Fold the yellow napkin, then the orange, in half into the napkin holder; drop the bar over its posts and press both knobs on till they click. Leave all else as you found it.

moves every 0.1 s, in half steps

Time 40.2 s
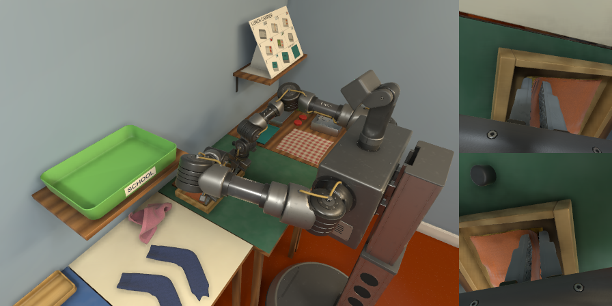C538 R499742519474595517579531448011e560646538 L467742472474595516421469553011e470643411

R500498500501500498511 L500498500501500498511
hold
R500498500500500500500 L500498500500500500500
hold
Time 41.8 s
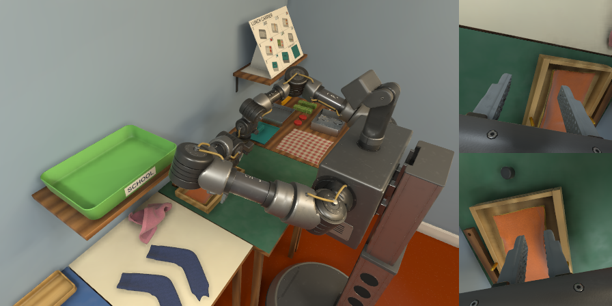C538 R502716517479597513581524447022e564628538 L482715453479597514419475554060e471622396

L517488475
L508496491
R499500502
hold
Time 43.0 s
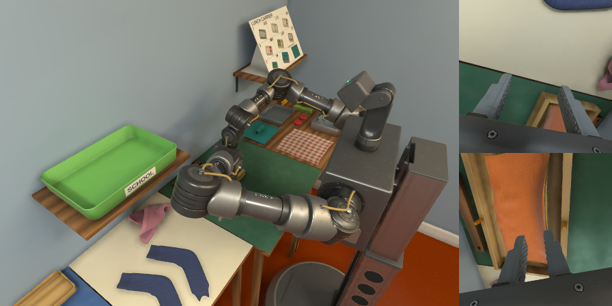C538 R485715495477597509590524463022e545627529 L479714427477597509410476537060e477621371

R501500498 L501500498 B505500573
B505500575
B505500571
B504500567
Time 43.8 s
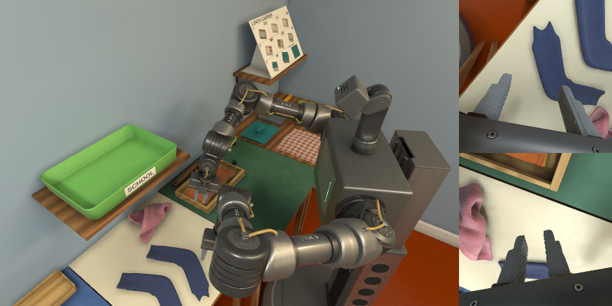C538 R465715447476597501597524496022e509627498 L483714382476597501403475504060e502621327

L498500503
R501500505
hold
hold
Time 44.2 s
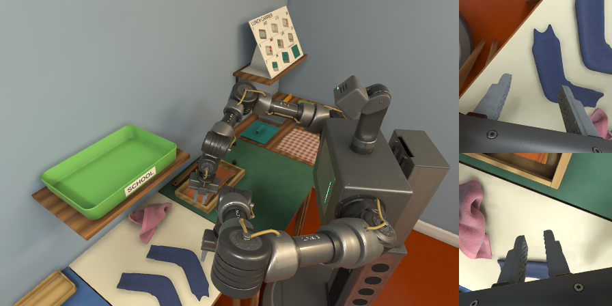C538 R465715447476597501597525497022e508627498 L483713382476597501403476504060e503621326

L500500500
hold
hold
hold
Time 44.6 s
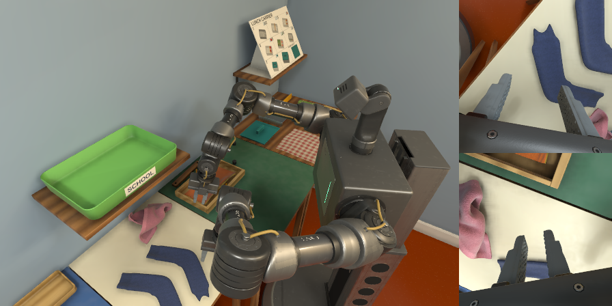C538 R465715447476597501597524497022e508627498 L483714382476597501403476504060e503621326

R494504522500504500500
R486508545499508497504
R478514573499514497500
R472518592499518497504
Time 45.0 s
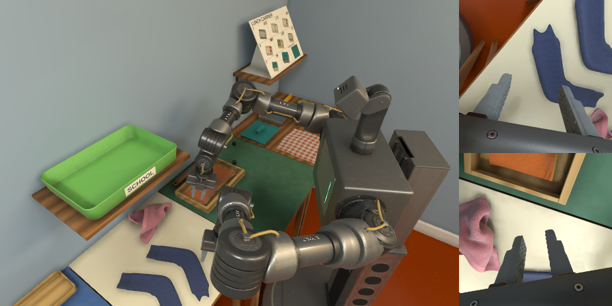C538 R462717457477597502597523490030e508628503 L483714382476597501403476504060e503621326

R470520603499520497500
R469520605499520497503
R469520605499520497500e508514553
R469520605499522497503e510512547
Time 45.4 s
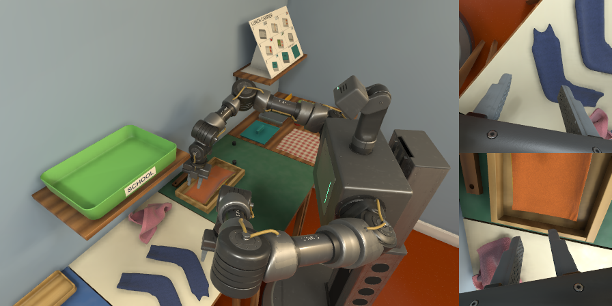C538 R456721478480598505595521476036e509632515 L483713382476597501403475504060e503621326

R467518604499522497500
R467520604499520497503
R470520603499520497500
R470520603499520497503
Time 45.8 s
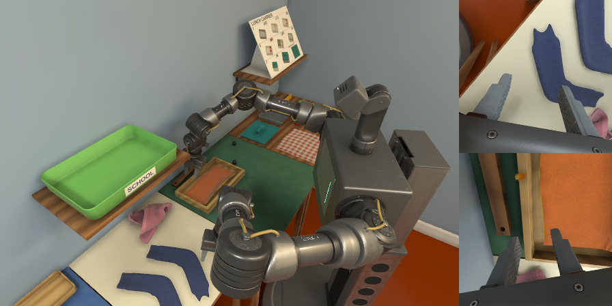C538 R449725499483598506591519462042e511636523 L483714382476597501403476504060e503621326

R468518602499520497500
R469518600499520497500
R473514582499516497500
R482512559499512497500
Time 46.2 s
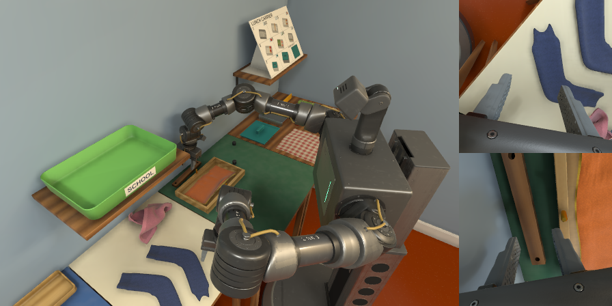C538 R444729517486599507586516451042e511641526 L483713382476597501403476504060e503621326

R491506532
R497502512502502501503
R499498502502500501500
R500498500
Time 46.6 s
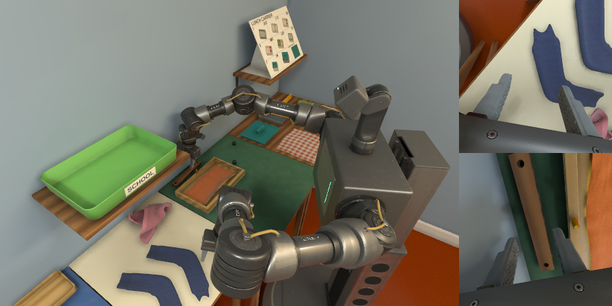C538 R443729520486599508585516450045e510642525 L483713382476597501403476504060e503621326

hold
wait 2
R498516499
R496536502
R494556503
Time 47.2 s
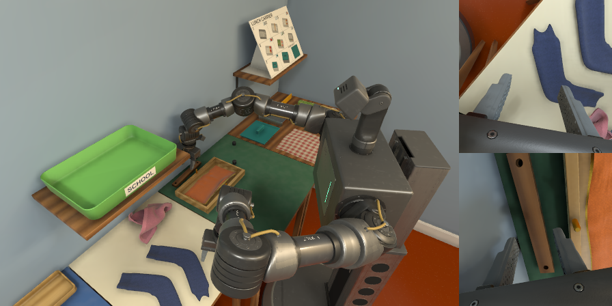C538 R442732520486599508585516450045e510645524 L483713382475597501403475504060e503621326

R491564504
R494560503e492538482
R494544503500500500500e492528482
R496522502
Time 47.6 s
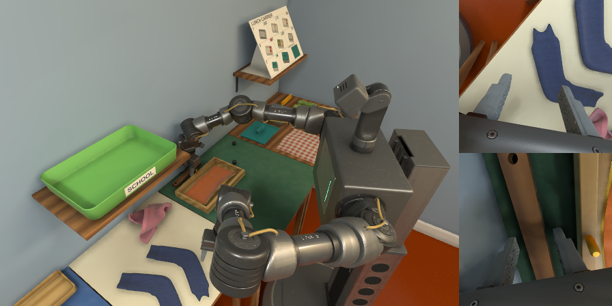C538 R441743521487599508585516450045e508652520 L483713382475597501403475504060e502621326

hold
hold
R500500500500500500460
R500500500500500500460
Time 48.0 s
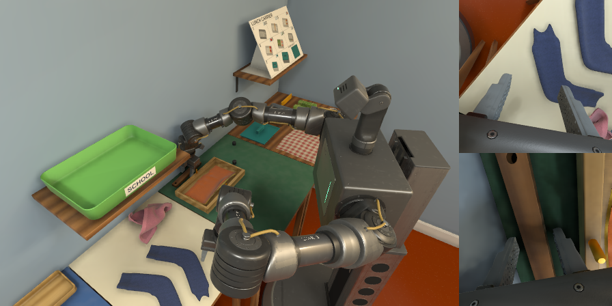C538 R441745521487599508585516450044e508653520 L483713382476597501403476504060e503621326

R501500498500500500460
R501500498500500500462
hold
hold
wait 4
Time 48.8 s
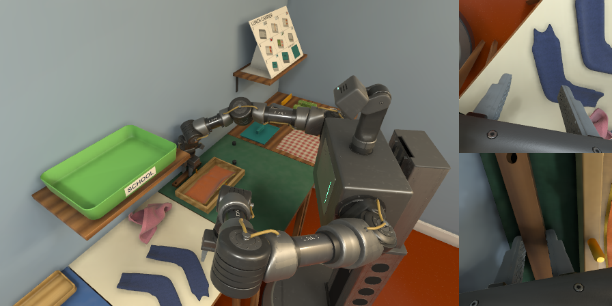C538 R441744521487599508585516450027e508653520 L483714382476597501403476504060e503621326

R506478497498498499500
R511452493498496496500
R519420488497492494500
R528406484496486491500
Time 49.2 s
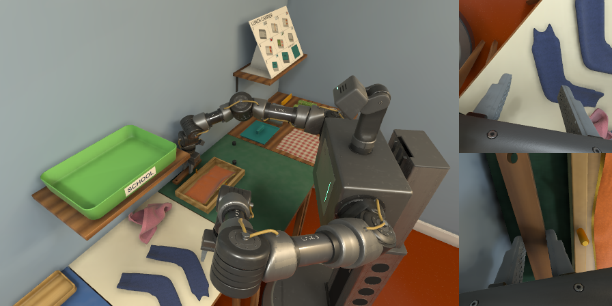C538 R443736520489599506587513452027e509647522 L483714382476597501403476504060e503621326

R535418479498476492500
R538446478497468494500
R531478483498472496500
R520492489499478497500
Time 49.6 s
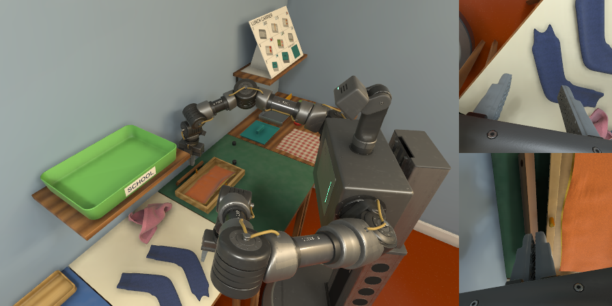C538 R449724516492600503594509468000e512636528 L483713382476597501403476504060e503621326

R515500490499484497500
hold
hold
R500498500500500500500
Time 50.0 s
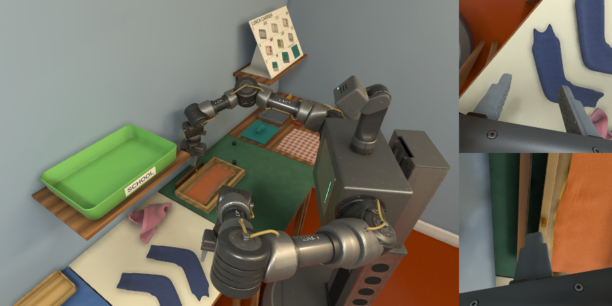C538 R451724514493600502597508475000e513636529 L483714382476597501403476504060e503621326

R500502504500504500522
R498510515499514497500
R496518528498526496500
R494522534497534494500
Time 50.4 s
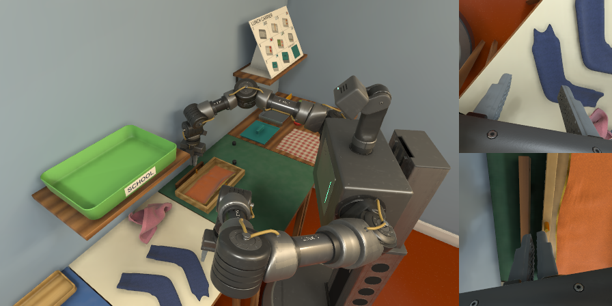C538 R451726517494600502594506467013e513638529 L483713382476597501403475504060e503621326

R495528536497536494500
R494538534499532495500
R497548526499524497500
R499550513
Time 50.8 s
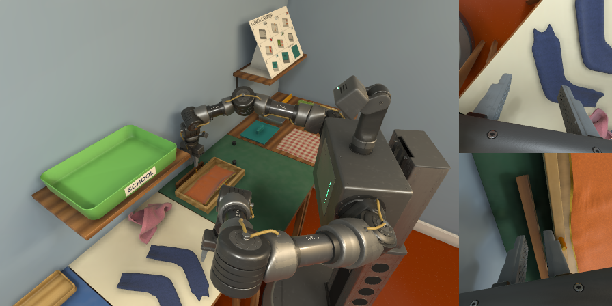C538 R450733524498600501585502447022e510645526 L483714382476597501403476504060e503621326

R500548504500504500500
R500540500
R501530498
hold
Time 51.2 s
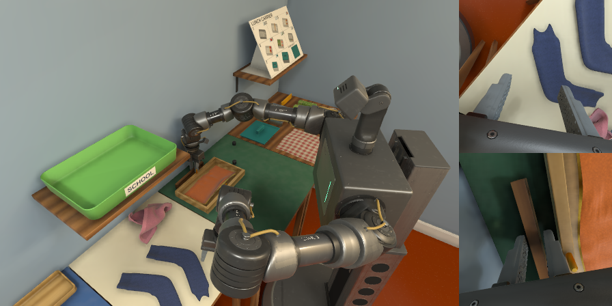C538 R450741524499600501584502445022e510651525 L483714382476597501403476504060e503621326

R500504500
R500500500
R500500500500500500478
hold
hold
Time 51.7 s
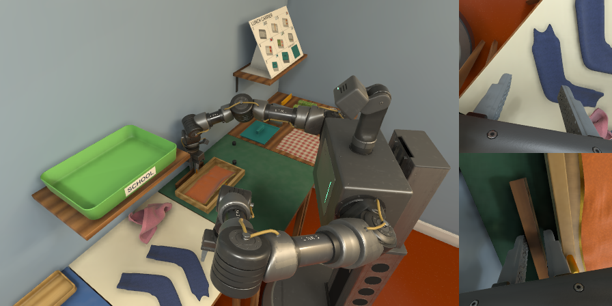C538 R450742524498600501584502445017e510652524 L483714382476597501403476504060e503621326

hold
hold
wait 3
R496492511506500510500
R492484525513502521500
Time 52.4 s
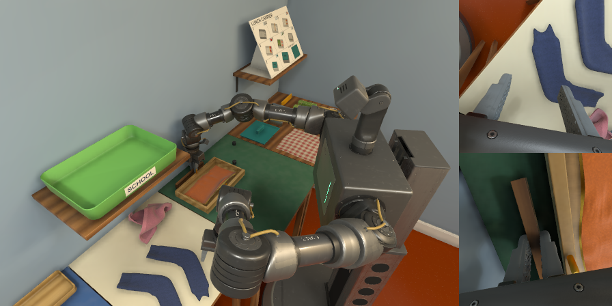C538 R449742525497600502584504446013e510651526 L483714382476597501403476504060e503621326

R491486532520502530500
R495492529520500533500
R496496528522498534500e531484555
R497498526523500536500
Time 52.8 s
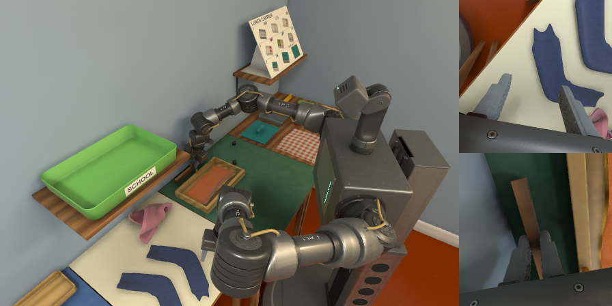C538 R448740531475595516580530448013e517647539 L483713382476597501403476504060e503621326

R498498524521500535500
R498500524522500534500
R499506525521500531500
R501514519517500526510
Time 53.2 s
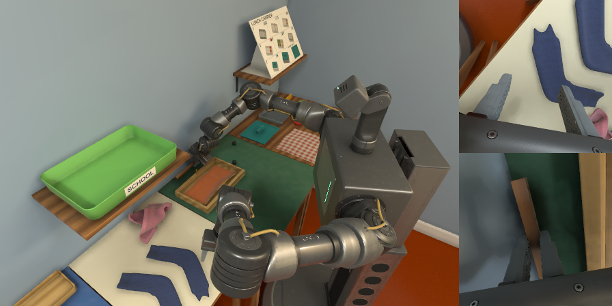C538 R447740536454584530570555454013e521648546 L483713382476597501403476504060e503621326

R499512509509500517500
hold
R500500500502500501500
R503498499
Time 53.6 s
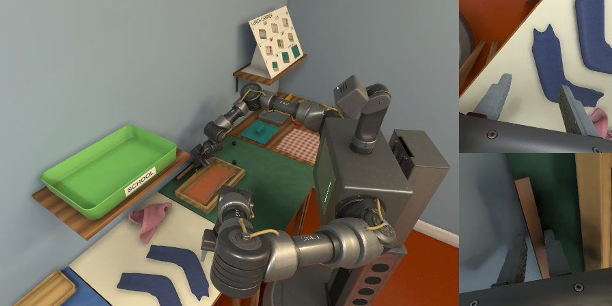C538 R447742537448579534566562456023e521650547 L483714382476597501403476504060e503621326

R510486494
R513474489498500496506
R510472483492500486500
R502480480485500475507
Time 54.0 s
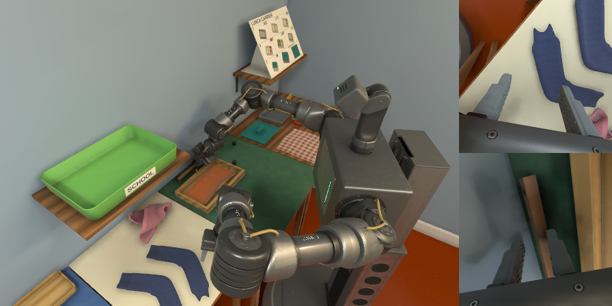C538 R449739536450580533567560456029e522647547 L483714382476597501403476504060e503621326

R494486478480500470500
R491490479480500467506
R491490479480500467500
R492490482479500469504
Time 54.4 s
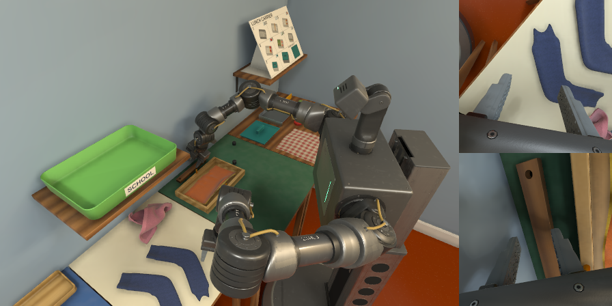C538 R448736531470593520578536449040e518645542 L483714382476597501403476504060e503621326

R494490483481500473500
R495492485484500477500
R497496489490500485500
hold
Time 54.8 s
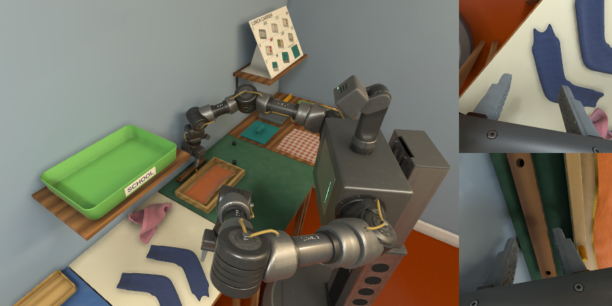C538 R447734528486599509582517446044e514646533 L483714382476597501403476504060e503621326

hold
hold
hold
R497506501
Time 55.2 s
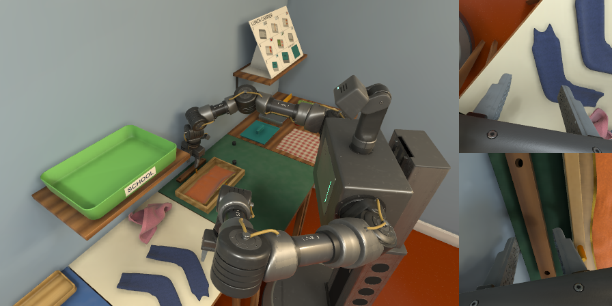C538 R447734528486599509582516446044e513646533 L483713382476597501403475504060e503621326

R497516501
R497532501
R496542502
R496544502499502497500
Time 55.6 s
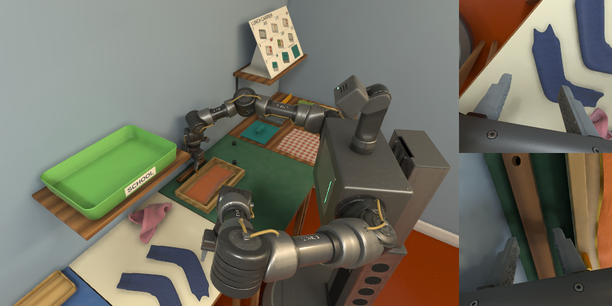C538 R446740528486599509582516446044e513650531 L483713382476597501403476504060e503621326

R495534504
R497520501500500500500
hold
hold
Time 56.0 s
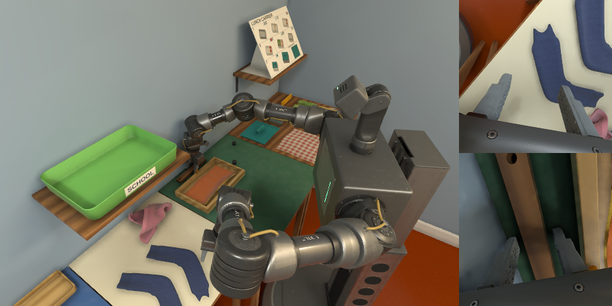C538 R446744528487599509582516445044e512653529 L483714382476597501403476504060e503621326

R500500500500500500460
R500500500500500500460
R500500500500500500460
R500500500500500500463
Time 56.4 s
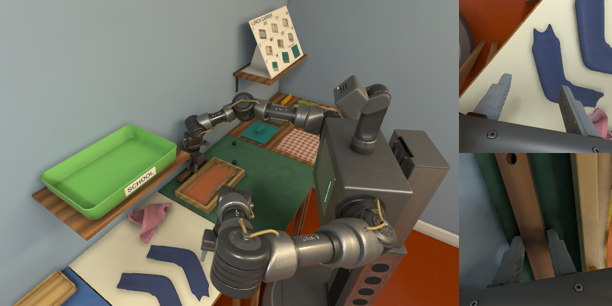C538 R446744528487599509582516445029e512653530 L483714382476597501403476504060e503621326

hold
hold
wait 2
R505480496498498499500
R511456493498496496500
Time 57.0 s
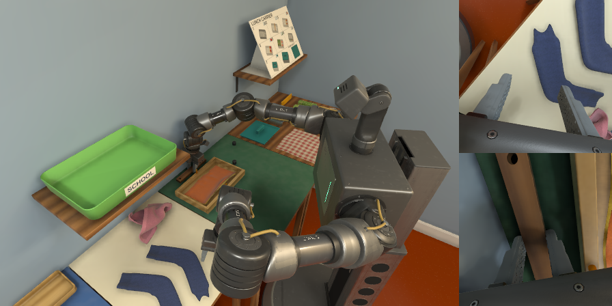C538 R446743528487599508583515446027e512653530 L483714382476597501403476504060e503621326

R519424488497492494500
R526410483495486493500
R532420477497476494500
R534446473497470494500e517450519
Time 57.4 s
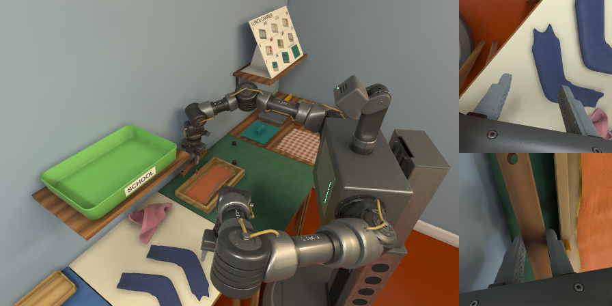C538 R450728525490599505588511454027e514642534 L483713382476597501403476504060e503621326

R527474477499472495500e512466512
R519488483499476497500
R516496484499478497500
R519498483499474497500
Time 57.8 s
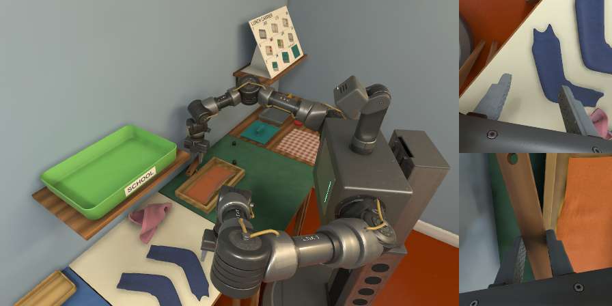C538 R455724521492600503595508471027e516637536 L483714382476597501403476504060e503621326

R523496481499468497500
R525496477498464499500
R523496476498462499500
R522498478499460497500
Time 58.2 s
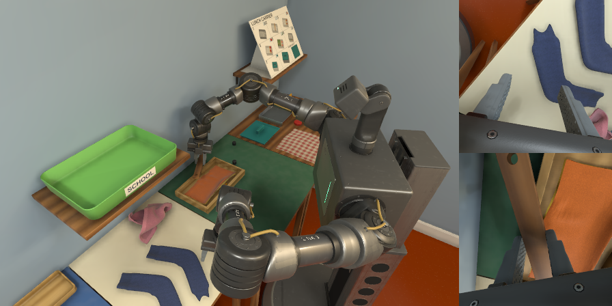C538 R460724517493600500600507494027e518635539 L483713382476597501403476504060e503621326

R521498480501460498500
R521498480500460500500
R518498481500462500500
R517498482498462499500
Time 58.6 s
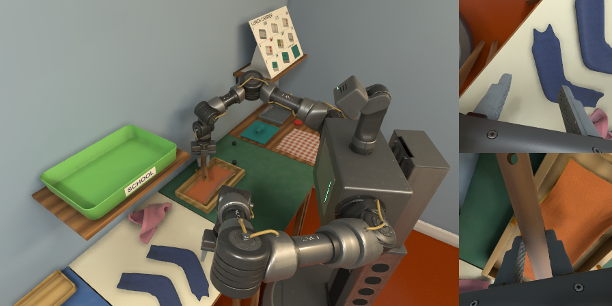C538 R464723513494600499597506522027e519633540 L483714382476597501403476504060e503621326

R516500481499460497500e502486497
R516500481501460498500
R515500483500462500500
R514498485500462500500
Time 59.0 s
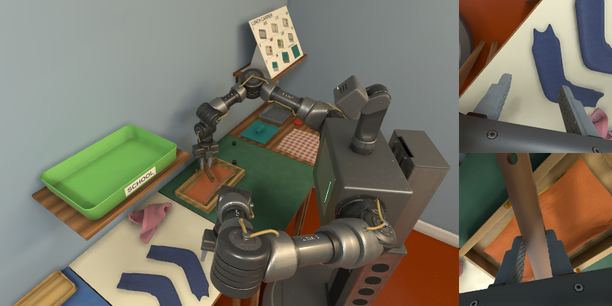C538 R466723509495600498589505545027e520631539 L483714382476597501403476504060e503621326

R515500486500460500500
R514502485500460500500
R515506483500460500500
R516512481500462500500
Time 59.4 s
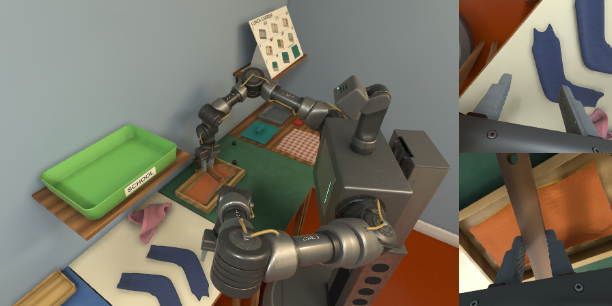C538 R469724506496600496571506570027e520630539 L483714382476597501403476504060e503621326

R518520481500464500500
R517524482500470500500
R512518488500482500500
hold
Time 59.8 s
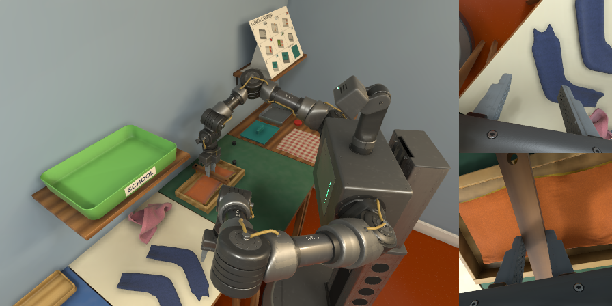C538 R473728503497600496555505583027e519631539 L483714382476597501403476504060e503621326

hold
hold
R503500499
R503504499
R502510501
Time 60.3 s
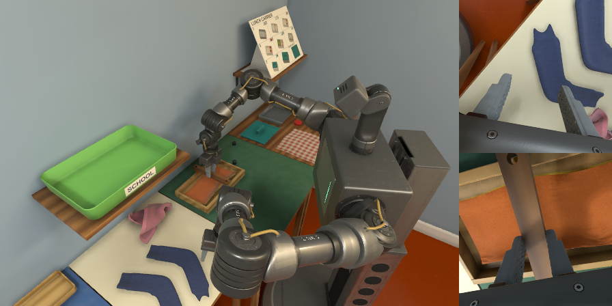C538 R473729502497600495555506583027e519631539 L483714382476597501403476504060e503621326

R502512501
R502512501
R500512500e498502496
R500512500
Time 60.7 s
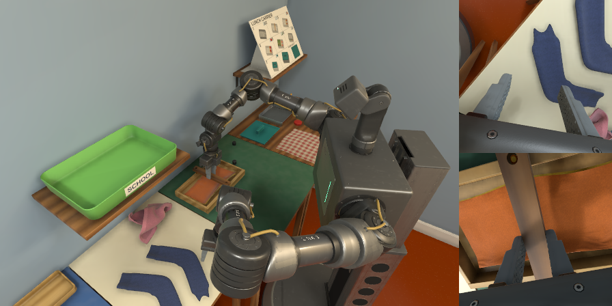C538 R473731503497600495555506583027e519633539 L483714382476597501403476504060e503621326

R500510500
R500512500
R500512500
R500512500
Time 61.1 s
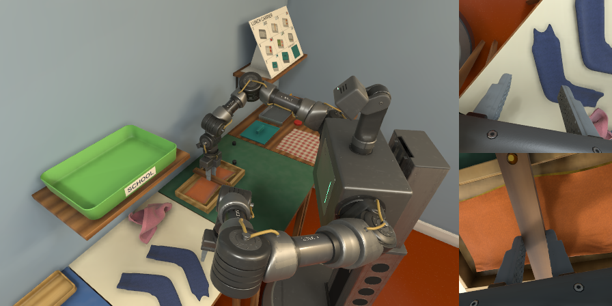C538 R473734503497600495555506583027e518634538 L483714382476597501403476504060e503621326

R500510500
R500512500
R500512500
R502512501
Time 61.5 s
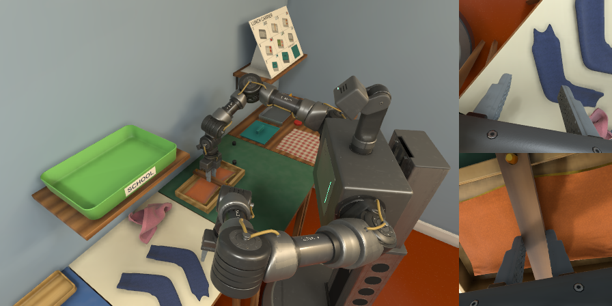C538 R473736503497600495555506583027e518635538 L483713382475597501403475504060e503621326

R500500500
R500498500
hold
hold
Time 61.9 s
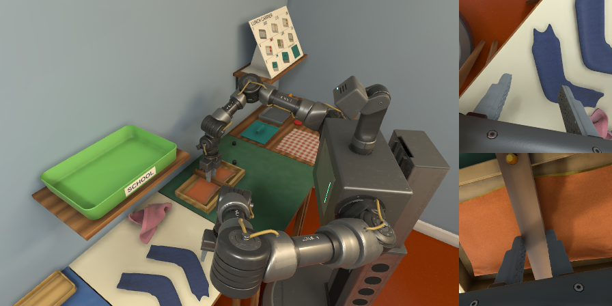C538 R473736503497600495555506583027e518635538 L483714382476597501403476504060e503621326

hold
hold
R500500500500500500512
hold
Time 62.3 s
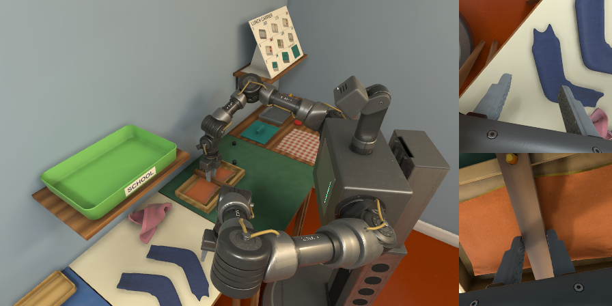C538 R473736503497600495555506583037e518635538 L483714382476597501403476504060e503621326

hold
R503500499
R503494499
R502472501
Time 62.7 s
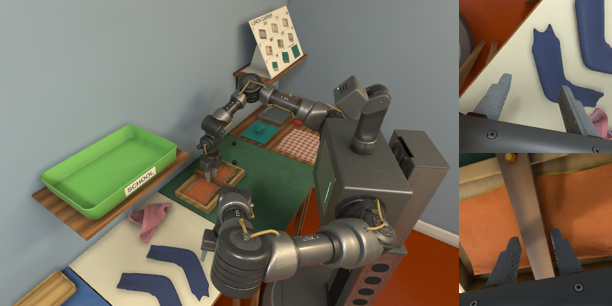C538 R473735502497600496555505583039e518635538 L483714382476597501403476504060e503621326

R502450508500502500500
R512440535500512500500
R524446567501524498500
R531468594499534497500
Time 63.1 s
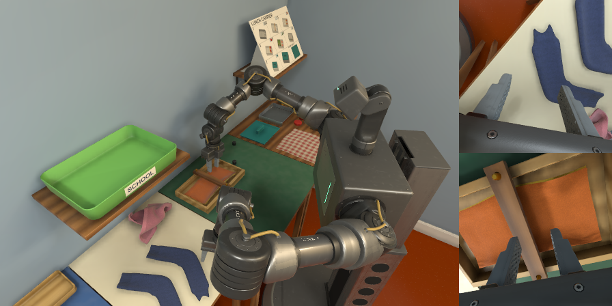C538 R476724511497600496564505577039e523629544 L483714381476597501403476504060e503621326

R536488609499538497500e557512577
R539500615502542497500
R538500614502542497500
R539500613501542498500
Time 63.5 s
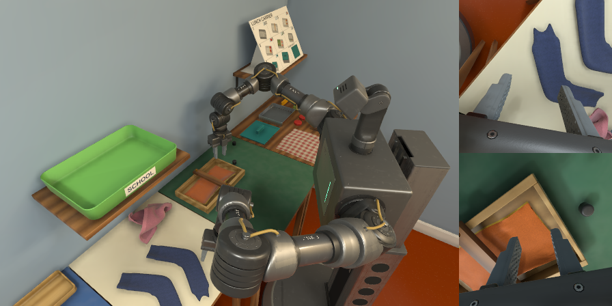C538 R483724534498600497583504555039e535631559 L483714382476597501403476504060e503621326

R539498613501540498500
R539500613502540497500
R537500612502540497503e553506540
R539500613501542498500e553502536
